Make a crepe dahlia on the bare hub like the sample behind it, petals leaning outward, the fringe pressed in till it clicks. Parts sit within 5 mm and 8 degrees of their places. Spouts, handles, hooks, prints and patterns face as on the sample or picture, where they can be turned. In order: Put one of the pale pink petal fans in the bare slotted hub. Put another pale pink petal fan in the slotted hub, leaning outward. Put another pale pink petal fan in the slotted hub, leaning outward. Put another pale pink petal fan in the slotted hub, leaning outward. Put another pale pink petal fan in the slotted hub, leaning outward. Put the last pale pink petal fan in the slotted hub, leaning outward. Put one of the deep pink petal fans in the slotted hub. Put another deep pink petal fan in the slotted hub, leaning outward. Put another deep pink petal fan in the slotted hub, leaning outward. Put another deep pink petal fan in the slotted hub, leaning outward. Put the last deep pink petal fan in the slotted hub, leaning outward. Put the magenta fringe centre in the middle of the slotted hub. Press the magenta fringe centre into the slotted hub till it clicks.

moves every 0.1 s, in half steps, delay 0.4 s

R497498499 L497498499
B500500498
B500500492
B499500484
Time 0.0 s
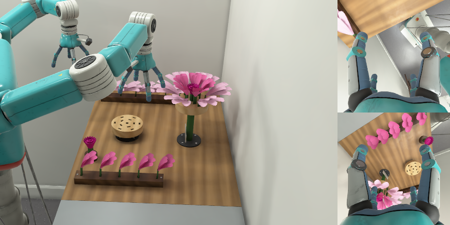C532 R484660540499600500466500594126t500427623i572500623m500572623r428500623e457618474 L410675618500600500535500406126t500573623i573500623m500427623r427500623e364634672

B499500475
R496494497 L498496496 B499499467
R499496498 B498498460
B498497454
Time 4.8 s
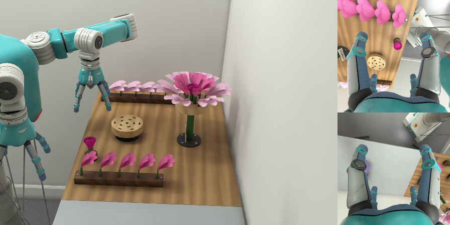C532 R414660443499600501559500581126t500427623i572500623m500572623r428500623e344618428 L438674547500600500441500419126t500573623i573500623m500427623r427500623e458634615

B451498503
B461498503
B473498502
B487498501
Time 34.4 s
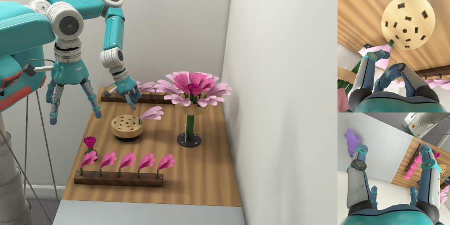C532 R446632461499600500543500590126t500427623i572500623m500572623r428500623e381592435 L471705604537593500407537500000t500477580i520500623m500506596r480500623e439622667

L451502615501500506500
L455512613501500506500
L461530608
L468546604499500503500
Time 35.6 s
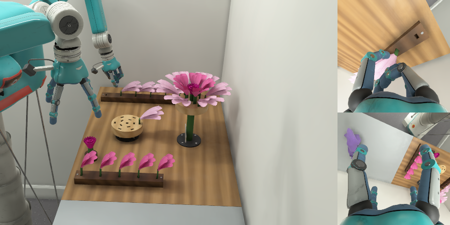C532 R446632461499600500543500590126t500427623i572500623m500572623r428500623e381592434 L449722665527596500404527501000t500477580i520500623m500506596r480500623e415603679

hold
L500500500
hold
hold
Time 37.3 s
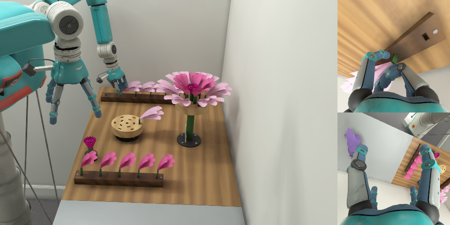C532 R446632461499600500543500590126t500427623i572500623m500572623r428500623e381592434 L453731666527596500404527501000t500477580i520500623m500506596r481500624e420611679

Li487500495r513500494
Lr513500493
hold
hold
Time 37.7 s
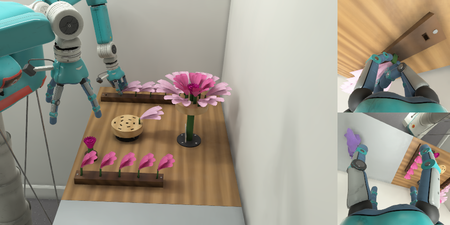C532 R446632461499600500543500590126t500427623i572500623m500572623r428500623e381592434 L453731666528596500404528501000t500477580i511500623m500506596r490500623e420611679

L500492500
L500484500i488500494
L502470499
L502458495
L506446481500500496500
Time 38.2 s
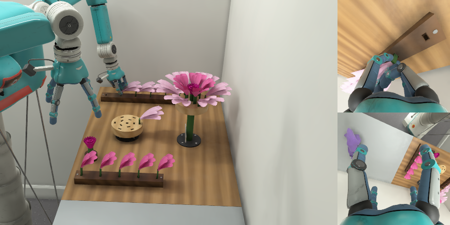C532 R446632461499600500543500590126t500427623i572500623m500572623r428500623e381592434 L453731666527596500404527501000t500477580i511500624m500506596r491500623e420611679

L513438464500500491500
L520436438500506487500
L524442416500514487500
L526454399499524489500
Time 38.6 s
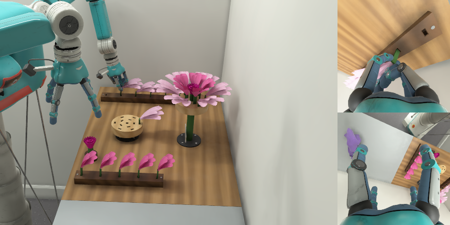C532 R446632461499600500543500590126t500427623i572500623m500572623r428500623e381592434 L454723664529596500404529501000t500477580i510500624m500506596r491500623e416604679

L525468391498536492500
L524480384498548496500
L523488380499554498500
L522490376497556499500
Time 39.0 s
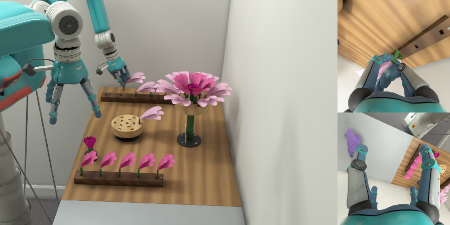C532 R446632461499600500543500590126t500427623i572500623m500572623r428500623e381592434 L459711647537593496408537510000t500477580i510500624m500506596r491500623e414600678

L523492378498558501500e561544475
L523492380500558500500
L523494380499558498500
L520504391500550500500
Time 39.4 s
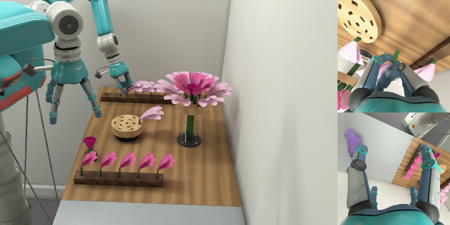C532 R446632461499600500543500590126t500427623i572500623m500572623r428500623e381592434 L465708617533592480421539547000t500477580i510500624m500506596r491500622e423608676

L518512405500542500500
L516524431499528498500
L512532453499516498500
L505530475500508500500
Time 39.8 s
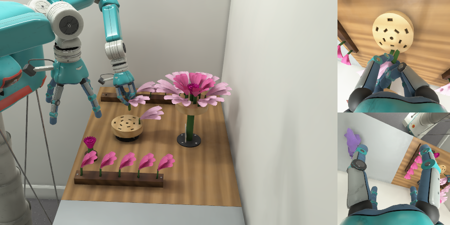C532 R446632461499600500543500590126t500427623i572500623m500572623r428500623e380592434 L470708592523592469445539574000t500477580i510500624m500506596r492500622e438617668

L503520489
L501508497
hold
L499498503
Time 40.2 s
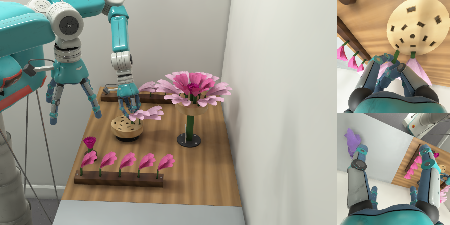C532 R446632461499600500543500590126t500427623i572500623m500572623r428500623e380592434 L473714583519592466454539580000t500477580i510500623m500506596r492500622e446625660

hold
L498498501498500501500
L498502501497504508500
L499504503496506513500
L503506501496504509500
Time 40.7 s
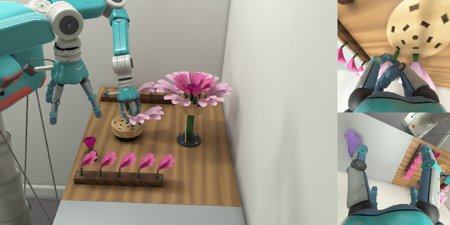C532 R446632461499600500543500590126t500427623i572500623m500572623r428500623e381592434 L473716583519592466454539580000t500477580i510500623m500506596r492500622e447626659

L502508499
L500508500
L500506500
L500506500
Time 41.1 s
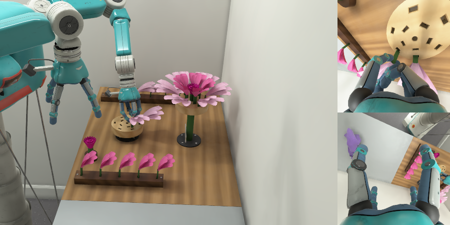C532 R446632461499600500543500590126t500427623i572500623m500572623r428500623e381592434 L473717583513592464454538580000t500477580i510500623m500506596r492500622e447626658

L498508501
L498508501
hold
hold
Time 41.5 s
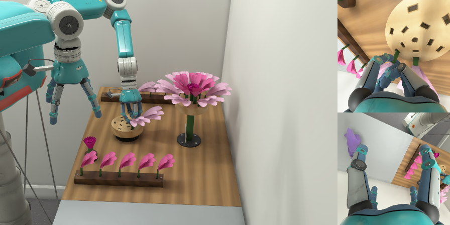C532 R446632461499600500543500590126t500427623i572500623m500572623r428500623e381592434 L473719583512592463454538580000t500477580i510500623m500506596r492500622e448627658

L498504501
L498508501
L499514503
L499516503
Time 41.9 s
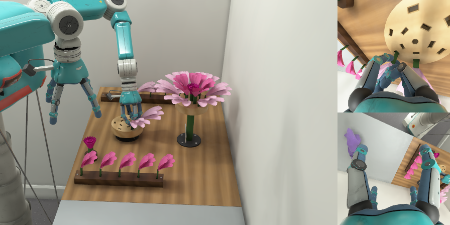C532 R446632461499600500543500590126t500427623i572500623m500572623r428500623e381592434 L473720583512592463454538580000t500477580i510500623m500506596r492500622e448628657

L498514501
L498510501
L498506501
hold
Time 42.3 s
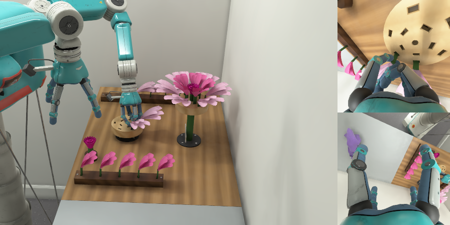C532 R446632461499600500543500590126t500427623i572500623m500572623r428500623e381592434 L473722583512592463454538580000t500477580i510500623m500506596r492500622e448630657

hold
Li508500500r492500500
hold
Li508500500r492500500
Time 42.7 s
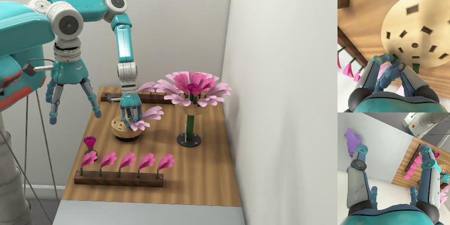C532 R446632461499600500543500590126t500427623i572500623m500572623r428500623e381592434 L473724583512592463454538580000t500477580i510500623m500506596r493500621e448630657

Lt500500505i509500500r492500499
Li504500500r492500499
Li501500501r492500499
Li499500500r490500500
Li498500500r487500503
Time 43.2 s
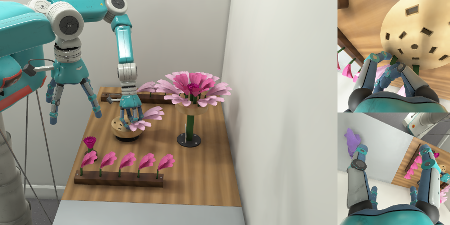C532 R446632461499600500543500590126t500427623i572500623m500572623r428500623e381592434 L473724583512592463454538580000t500477580i519500623m500506596r486500620e448631656

Lm500508488r485500505
Lr489500505
Lr493500504
Lr496500503
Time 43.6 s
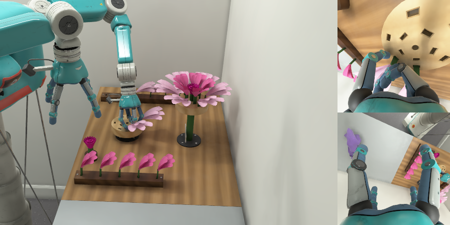C532 R446632461499600500543500590126t500427623i572500623m500572623r428500623e381592434 L473724582512592463454538580000t500477580i519500623m500506596r483500618e448631656

Lr499500503
L503494505r501500502
L501484506r502500500
L497462508r503500498e494472510
L493442513501498497500r503500496e489458517
